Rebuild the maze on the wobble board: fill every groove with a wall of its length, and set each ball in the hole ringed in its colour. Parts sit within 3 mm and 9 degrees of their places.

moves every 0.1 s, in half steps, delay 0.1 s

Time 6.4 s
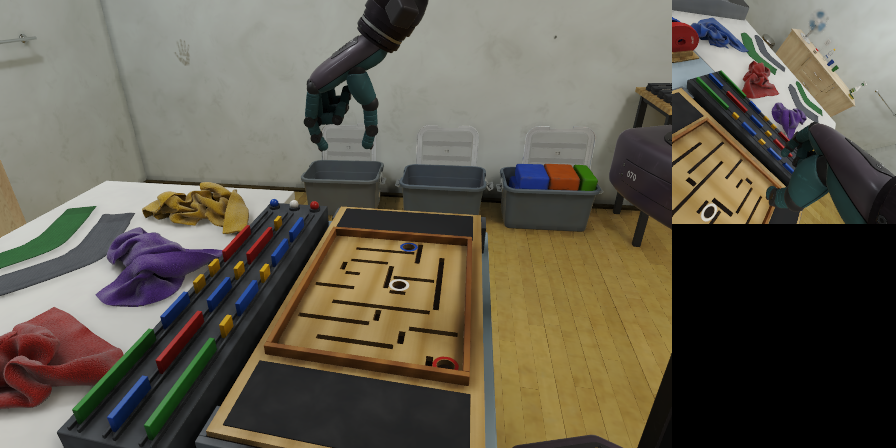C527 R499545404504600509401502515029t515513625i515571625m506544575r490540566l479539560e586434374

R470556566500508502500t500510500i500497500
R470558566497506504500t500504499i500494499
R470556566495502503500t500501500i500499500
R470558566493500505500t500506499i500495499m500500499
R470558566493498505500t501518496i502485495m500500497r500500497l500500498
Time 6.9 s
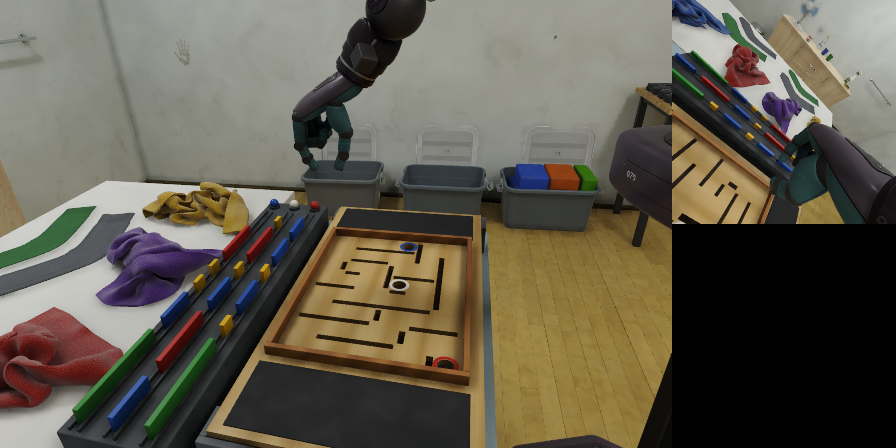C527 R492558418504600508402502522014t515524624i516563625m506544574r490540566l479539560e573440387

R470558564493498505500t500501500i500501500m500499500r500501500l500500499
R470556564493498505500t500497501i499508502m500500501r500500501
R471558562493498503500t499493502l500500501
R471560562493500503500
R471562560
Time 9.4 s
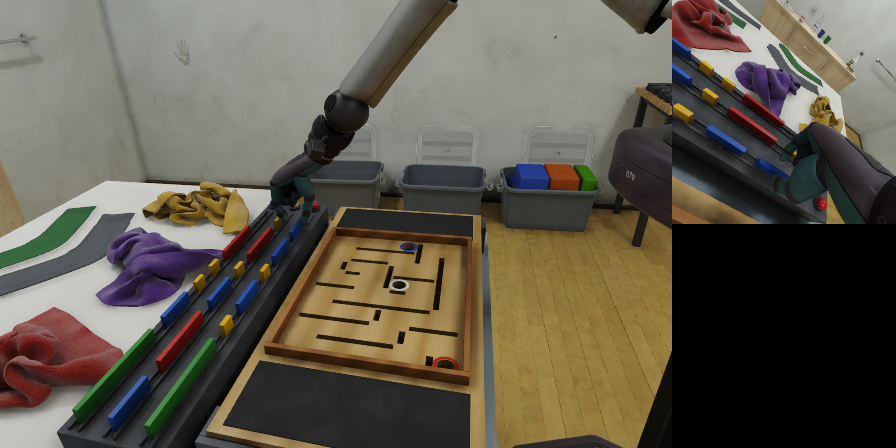C527 R475596452500600500404500527012t515528624i515565626m506544574r490540566l479539560e556477427

hold
R502498498
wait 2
R503510496t500506500i500495500
R503520496
R503524496t500506500i500494500
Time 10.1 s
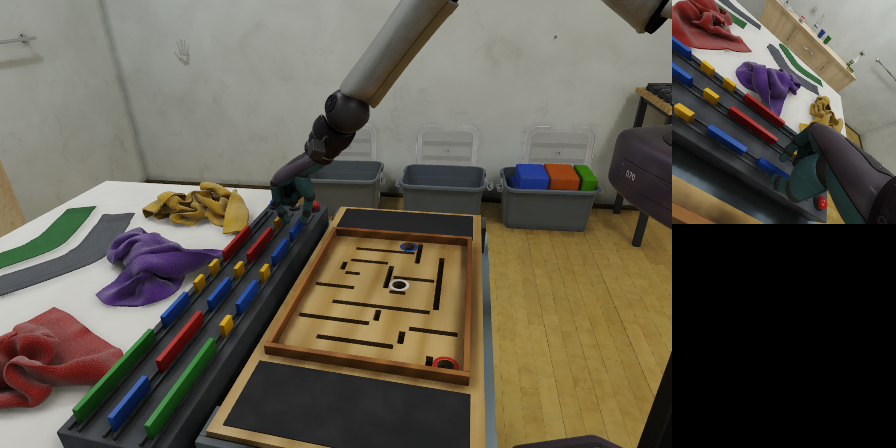C527 R476597452500600500404500527008t515531624i515563626m506544574r490540566l479539560e556477428

R502518498t500505500i501494500
R502510498t500504500i501494500
R502504498500502502500t500505500i501494500
Rt500502499i500497499
Rt501505498i501494498m500500498r500501498l500500498
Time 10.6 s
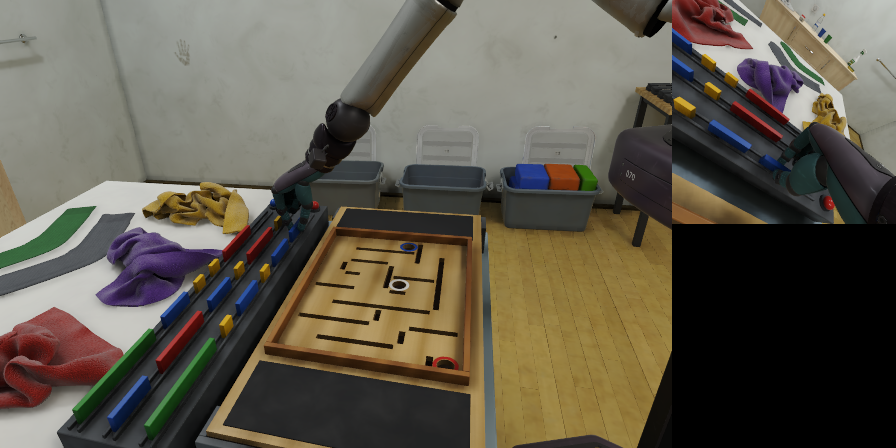C527 R475600452500600500404500527000t515536625i516556627m506544574r490540566l479539560e556480429

R502500498500500500500m500500497r500500497
Rt501507498i501493498m500500497r500500497l501500497
Rm500500497r500500497
Rm500500497r500500497l500501498
hold
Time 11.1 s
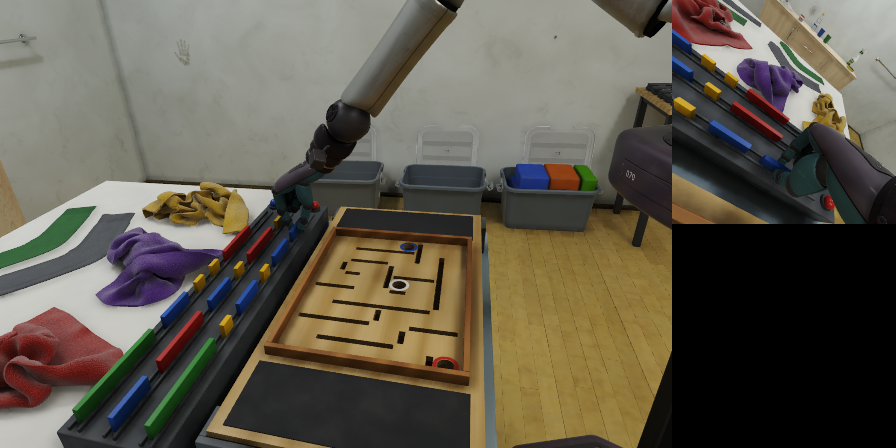C527 R476600452500600500404500528000t515537624i516555626m506544570r490540562l479539556e556480430

hold
R502486500m500500498r500501499l500500499
R504470499
R515452492500500498500
R535442481501500496500
R566442463501502492500
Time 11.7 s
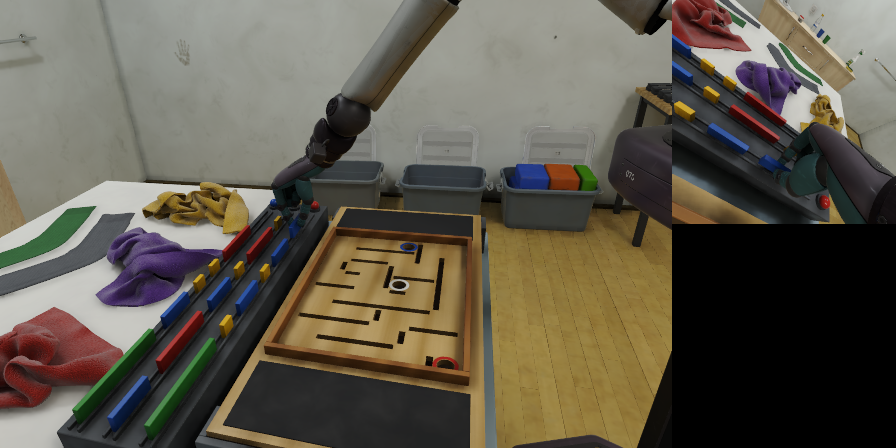C527 R476597451500600500404500528000t515537624i516555626m507544567r490541560l478540555e557477428

R595448447501502490500
R614462436500502488500
R623474431500502486500
R627486429500502486500
R627492429502502486500
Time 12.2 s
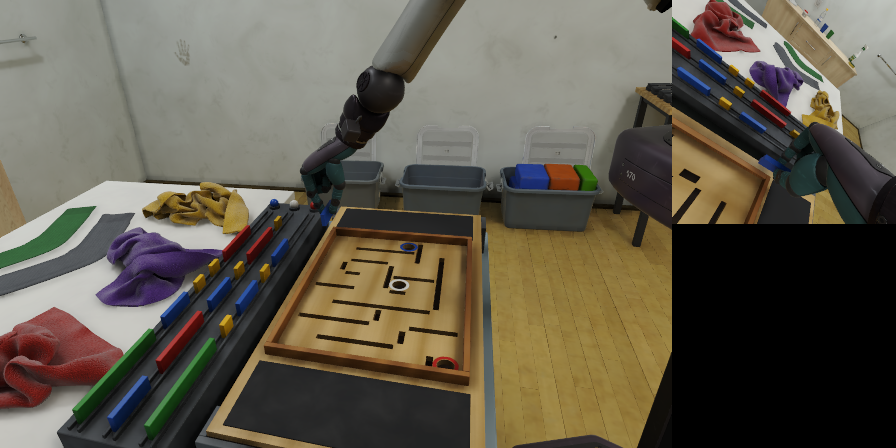C527 R495587441506600500404506529000t515537624i516555626m507544567r490541560l478540554e565460421

R627500429502502486500
R623506431500502486500e540464486
R610512439500502488500e529478492
R592516449500502488500e518488499
R561518466e504496499
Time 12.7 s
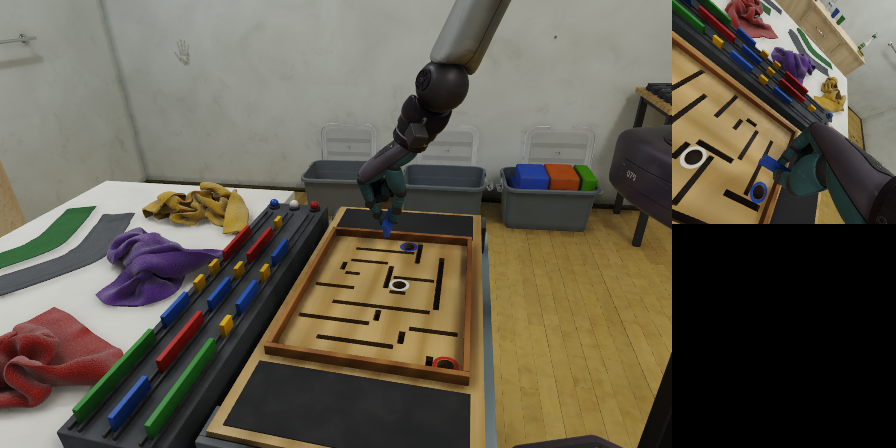C527 R521587427516599501406515531000t515537624i516555626m507544567r490541560l478540554e575451417

R537516479e497504504
R518512490501500496500e495506503
Re496504501
hold
hold
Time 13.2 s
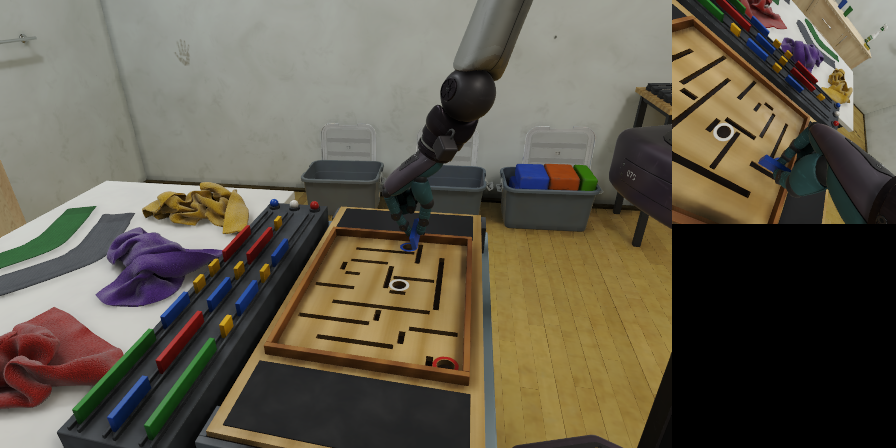C527 R529590422520598501407519531000t515537624i516555626m507544567r490541560l478540554e575451418

hold
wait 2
R507516497497500495500
R511532495495498491500
R510536497
R506528501
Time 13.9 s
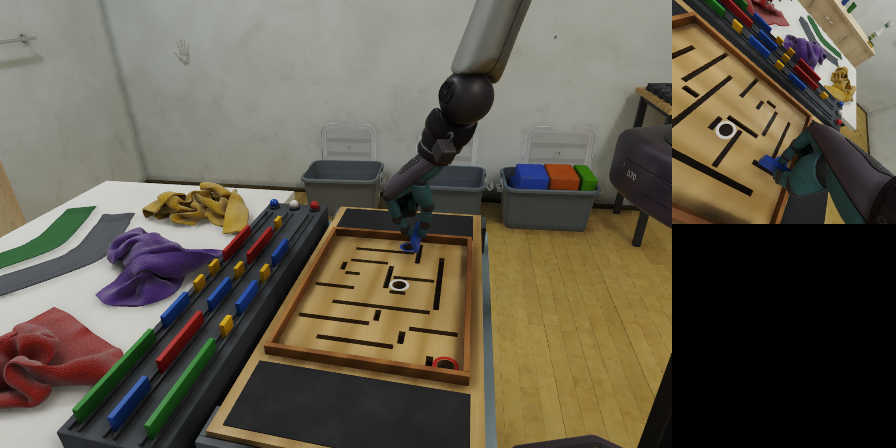C527 R530591422522598501407520531000t515537624i516555626m507544567r490541560l478540554e573452418

R502516500
R498510500
R496504499
R496502499
R501502496501500506500
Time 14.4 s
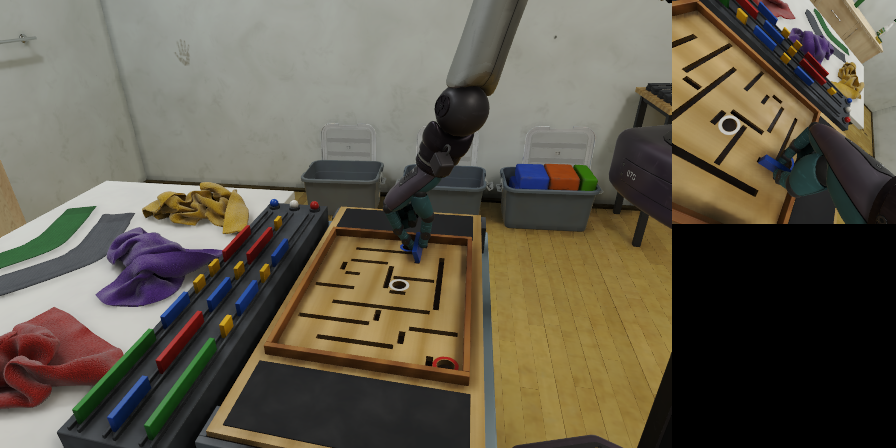C527 R530597422524597500407523530000t515537624i516555626m507544567r490541560l478540554e570456420

R505502493502500512500
R509502491501498522500
R511500494500498528500
R512502498498498530500
R510502499498500530500
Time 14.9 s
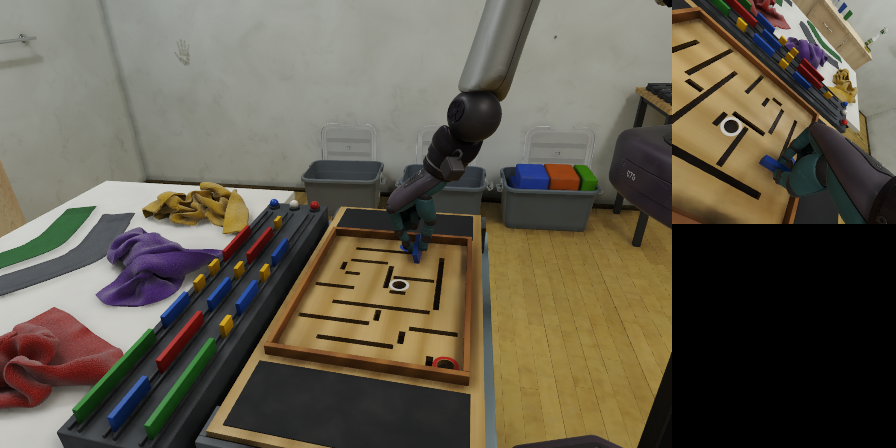C527 R530597421515599501405514529000t515537624i516555626m507544567r490541560l478540554e578460430

R508504501497500522500
R504506501
R502506500499500504500
hold
R502500500
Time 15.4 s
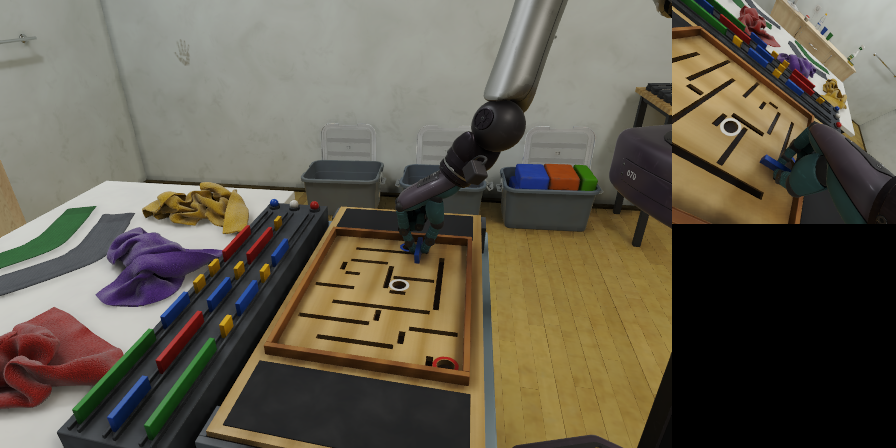C527 R531598421501600499404501529000t515537624i516555626m507544567r490541560l478540554e588468443

hold
hold
hold
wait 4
R500502500t501505499
hold
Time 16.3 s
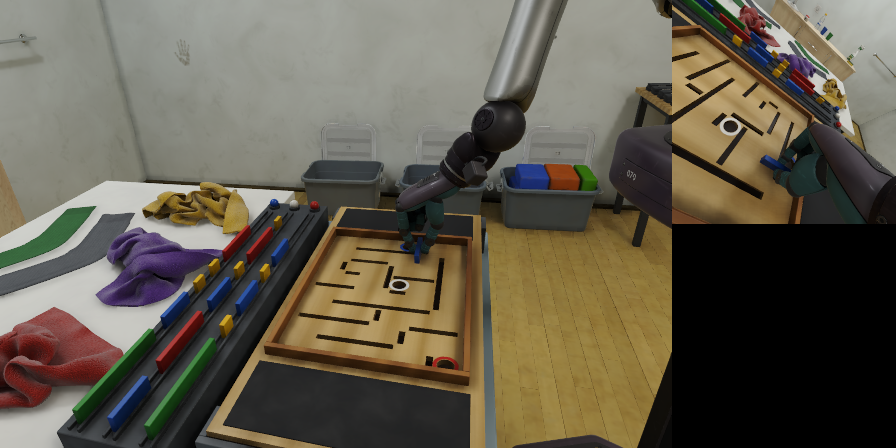C527 R531598421501600499404501529000t515537624i516555626m507544567r490541560l478540554e588468443

hold
hold
R502500498t500503499i500497499
R502498498t500501500i500501500
R502496500t500498500i500502500
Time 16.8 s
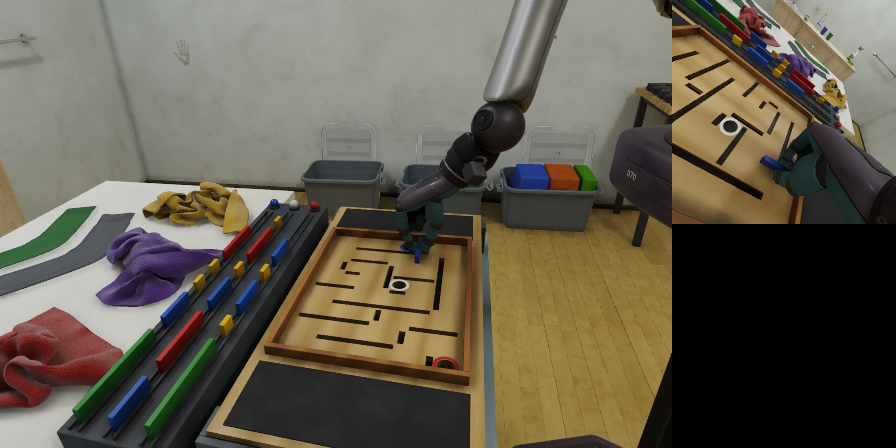C527 R531598421501600499404501529000t515536625i516555626m507544567r490541560l478540554e588468443

R500492500t500496500i499504500
R500482500t500490499i499511499m500500502r500500501l500500501
R498470500t500493500i499509500m500499503r500499503l501499502
R487458508t500497500m500500505r500499504l501499503
R469454518500498500500i500501500m500500505r500500504
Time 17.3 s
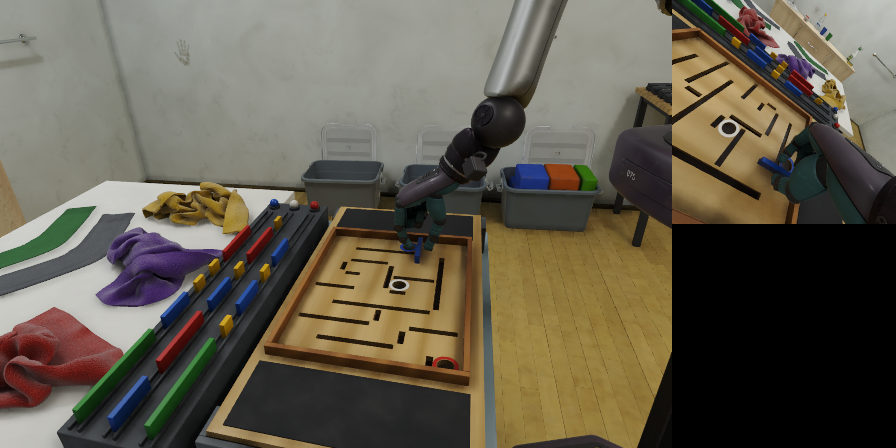C527 R531596421501600499404501529011t515528624i515564625m507544569r490541561l478540556e589466441

R440456536498496502500m500500502r500500502l500500502
R414464550498494502500m500500502r500500502l500500502
R398472562498494502500
R390480565498494502500
R390486565500494502500
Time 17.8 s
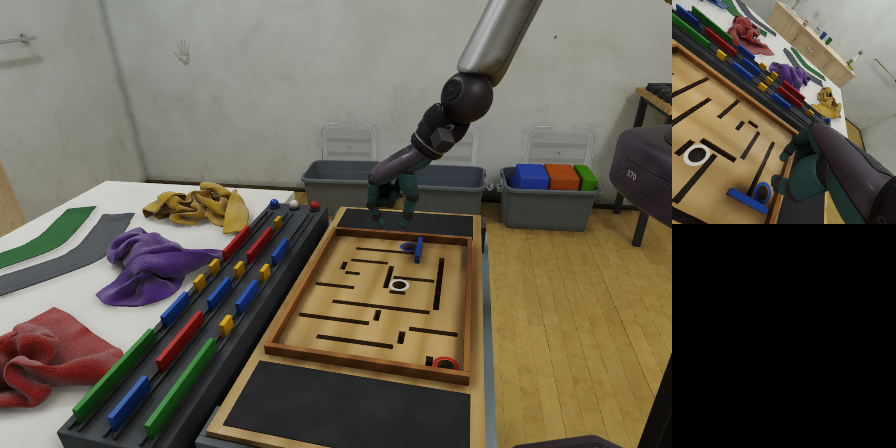C527 R518588429500600498404501527012t515528624i515566625m507543574r490540566l479539559e587459434

R390492565500496502500
R390498565
R390502565
R390506565502500502500
R390510565504502503500
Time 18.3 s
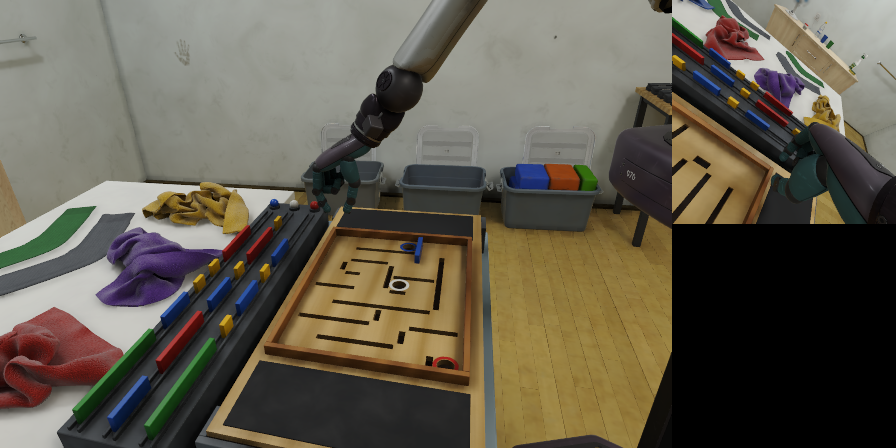C527 R494587443500600497403501524012t515528624i515566625m507543574r490540566l479539559e573464432

R392516563504504501500
R394524562504506501500
R410530552
R430536540504504501500
R458532524
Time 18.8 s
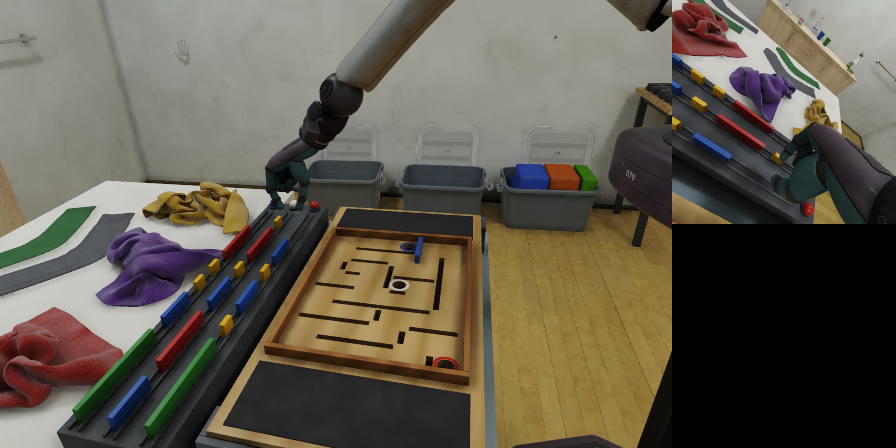C527 R471591457500600499403500526012t515528624i515566625m507543574r490540566l479539559e556477428

R478524513
R493514505
hold
R502500498
hold
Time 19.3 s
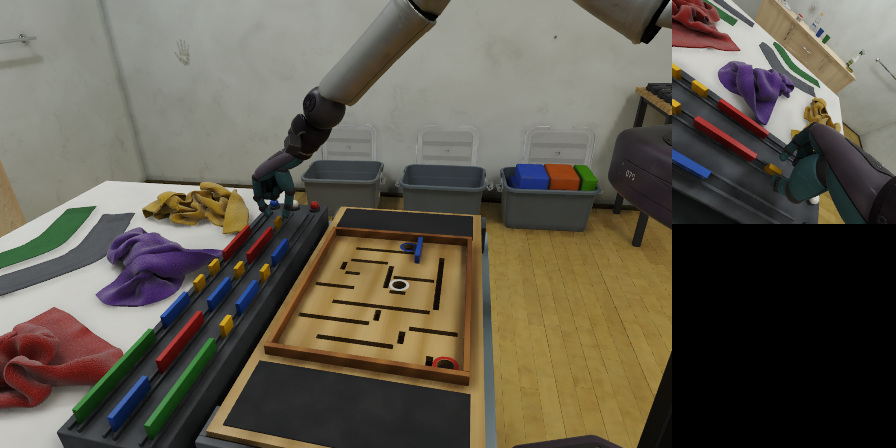C527 R465596460500600500404500527012t515528624i515566625m507543574r490540566l479539559e551485428

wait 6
R503496496
hold
hold
R502498498
hold
hold
R502510498t500505500i500495500
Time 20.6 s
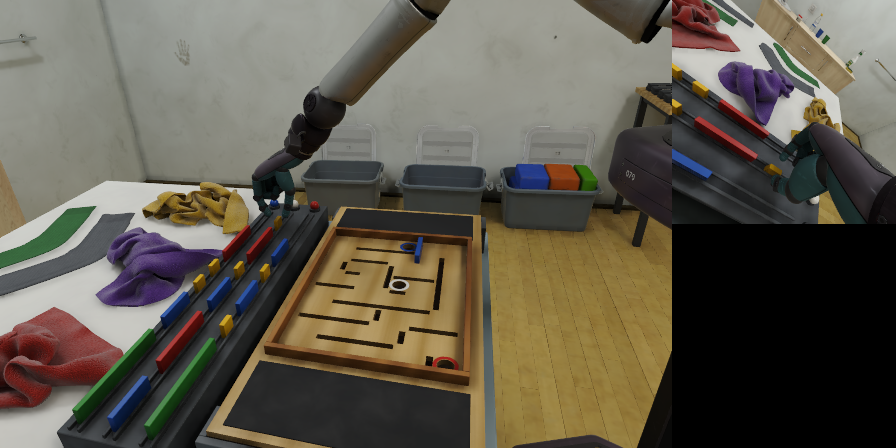C527 R465596460500600500404500527012t515528624i515566625m507543574r490540566l479539559e552484427

R502522498
R502526498t500505500i500494500
R502520498t500505500i501494500
R502510498500502500500t500505500i501494500
Rt500505500i501494500
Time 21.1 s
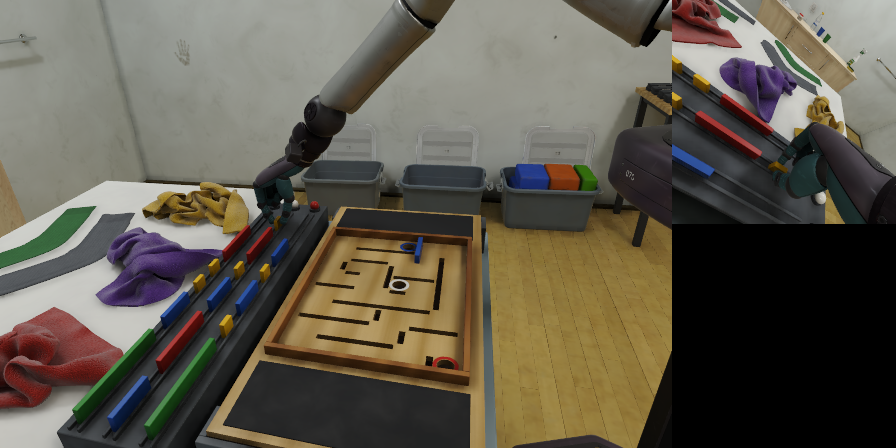C527 R466600460500600500404500527001t515535625i516558626m507543574r490540566l479539559e551487428

Rt500502500i500497500
Rt501505498i501495498m500500499r500500499l500500499
Ri501494498m500500497r500500497l500500498
Rt501508498i501493498l501500497
Rm500500497r500500497
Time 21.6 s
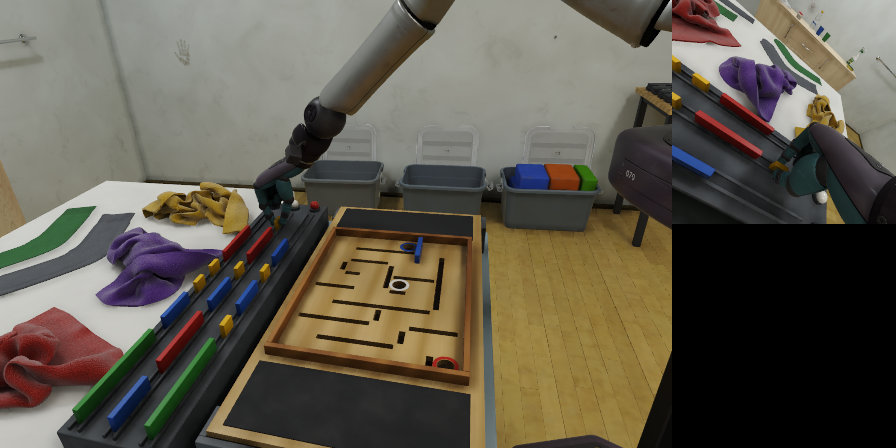C527 R466600460500600500404500528000t515536624i516556626m507544572r491540564l479539558e551487428

Ri501493498m500500497r500500497l500501498
Rt500507498m500500497
hold
Rr499501499l500501499
hold
R502492498
R502478498
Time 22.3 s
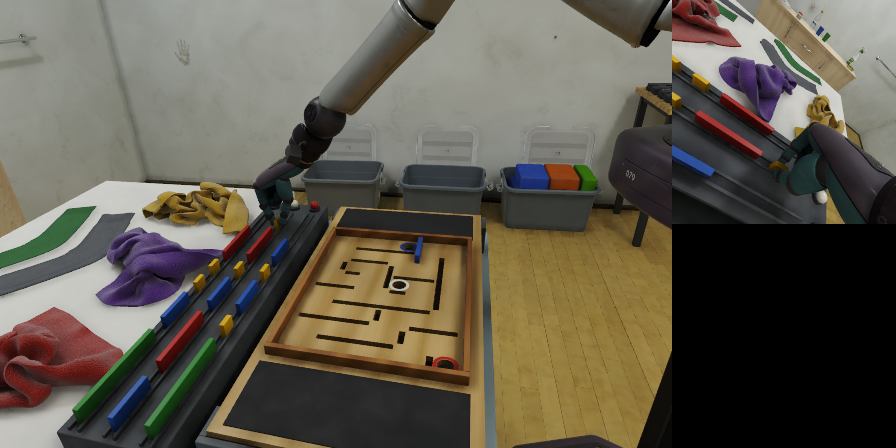C527 R466600460500600500404500528000t515537625i516556626m507544568r490541560l478541555e551487428

R505464495500506498500
R510452487500516498500
R523450469501534494500
R536452447499552492500
R550458430500564488500
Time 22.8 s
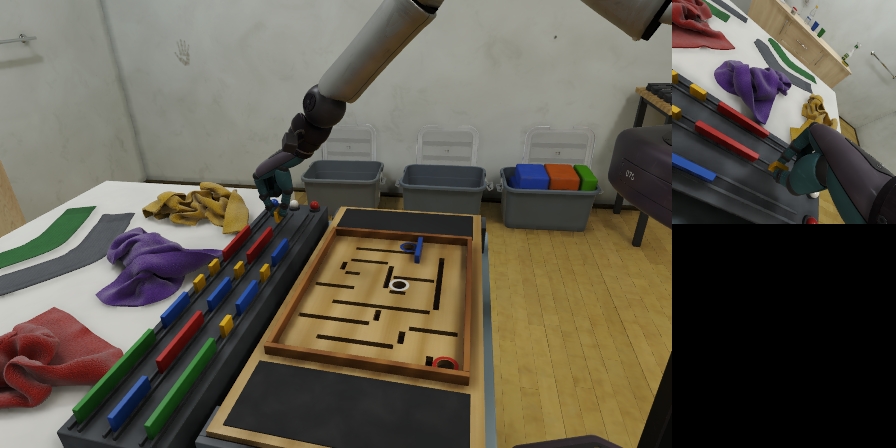C527 R467594458501600500407501535000t515537625i516556626m507544568r490541560l478541555e549480421

R558464423502572488500e432470260
R562470422504574488500
R560476418504576488500
R560480418504574488500
R561486416502574488500
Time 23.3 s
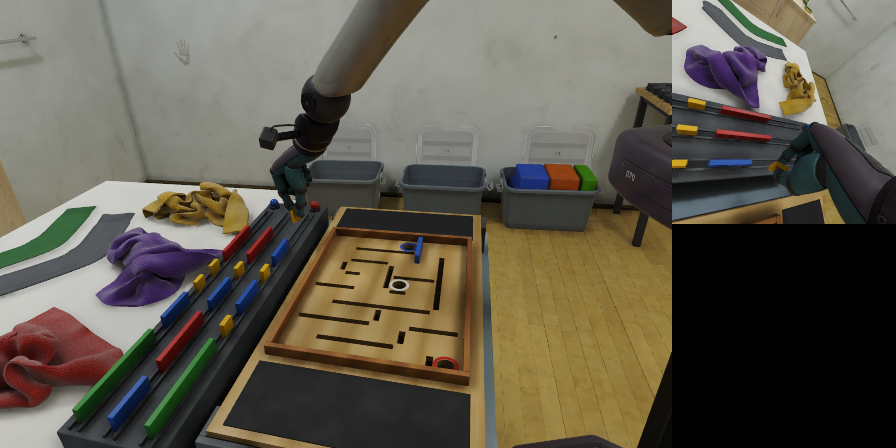C527 R479588442509600497435508575000t515537625i516556626m507544568r490541560l478541555e537474376

R563490416504574488500
R563496416502574488500
R565500416502574488500
R564506418502574488500
R561512424502572486500t502506498m500500499r500501499
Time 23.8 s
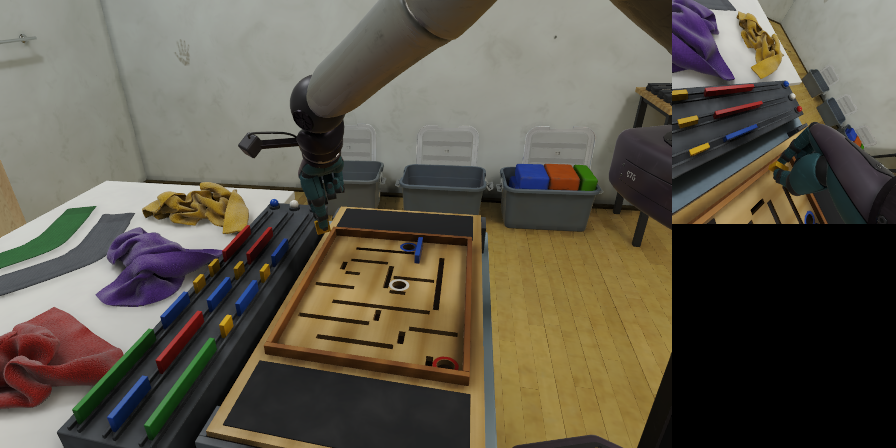C527 R491586424513599491483511598000t515537625i516556626m507544568r490541560l478541555e538487341

R554516435502568486500
R541518451500556488500e502548472
R527516469499540492500
R514512486499522496500
hold
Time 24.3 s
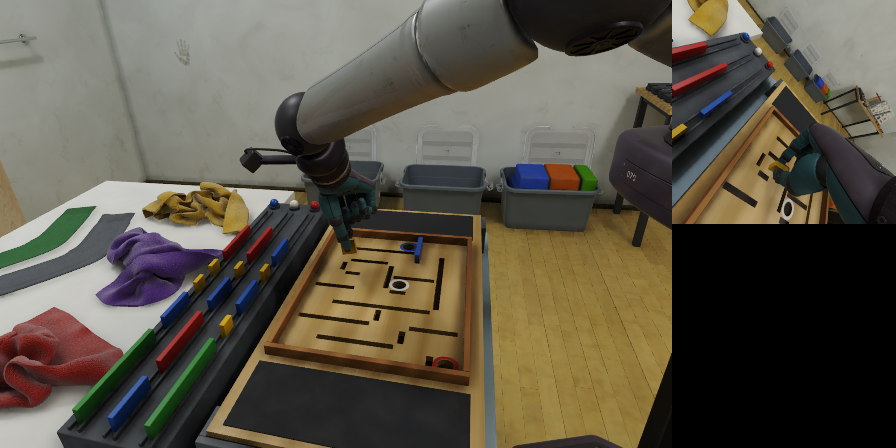C527 R501589412515598486526510596000t515537625i516556626m507544567r490542560l478541554e540498330

hold
hold
R502500500
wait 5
R501500504
hold
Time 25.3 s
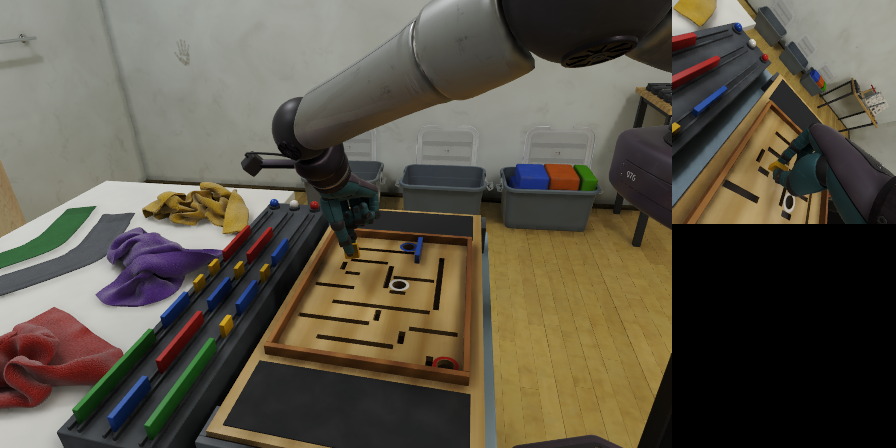C527 R502590410515598485532510594000t515537625i516555626m507544567r490542560l478541554e540499330

hold
R501500504
hold
hold
hold
R501518494500498500500
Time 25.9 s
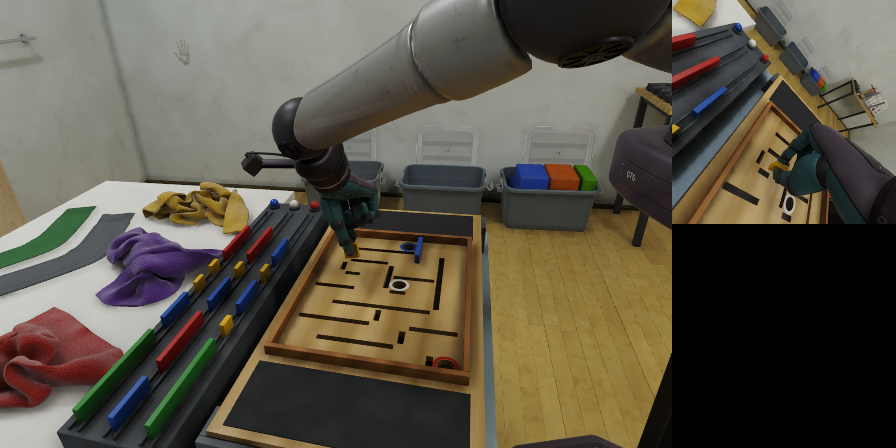C527 R502590411515598485532510594000t515537625i516555626m507544567r490542560l478541554e539499330

R500534488502496502500
R500540488
R501530496
R501518504500498502500
R503508508
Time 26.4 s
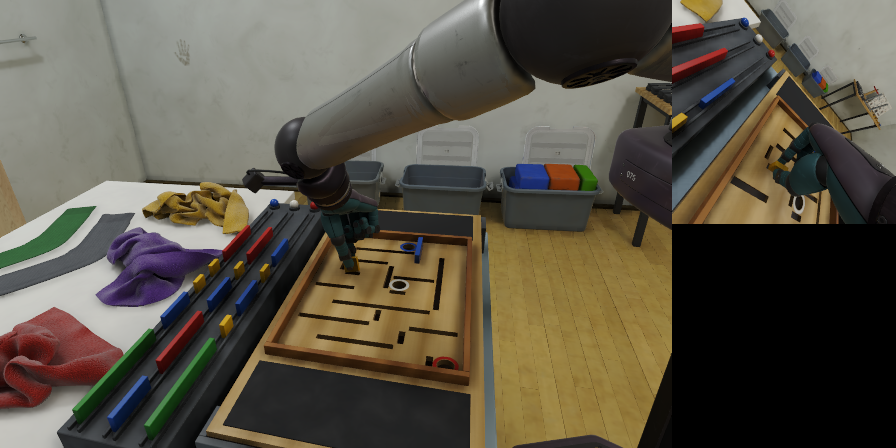C527 R501596409515598486530509595000t515537625i516555626m507544567r490542560l478541554e539502329

R503502508503500507500
R503500505506500513500
R504502499517500523500
R507502493526498530500
R508504489529498526500
